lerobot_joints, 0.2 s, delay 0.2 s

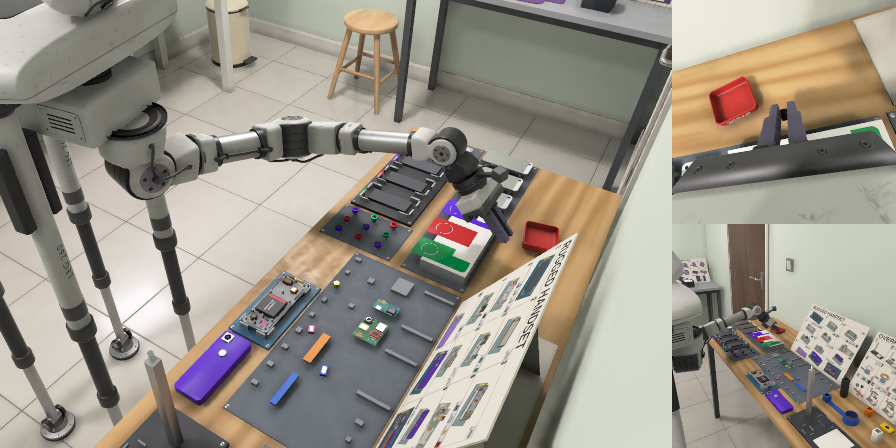R joints -65 78 72 76 103 59 5, 927 266 64, 70 -14 -70, -19 -98 0, 11. Torso joints 492. Base. Camera 918 -726 870, -26 71 -65, 93 37 3
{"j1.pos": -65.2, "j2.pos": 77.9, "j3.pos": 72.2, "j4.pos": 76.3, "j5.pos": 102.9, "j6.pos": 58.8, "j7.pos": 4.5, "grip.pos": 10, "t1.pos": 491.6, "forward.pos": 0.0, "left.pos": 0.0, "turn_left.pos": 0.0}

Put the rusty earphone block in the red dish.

{"j1.pos": -52.4, "j2.pos": 81.6, "j3.pos": 71.4, "j4.pos": 50.0, "j5.pos": 105.6, "j6.pos": 53.3, "j7.pos": 4.0, "grip.pos": 0, "t1.pos": 491.6, "forward.pos": -0.2, "left.pos": -0.2, "turn_left.pos": 0.0}
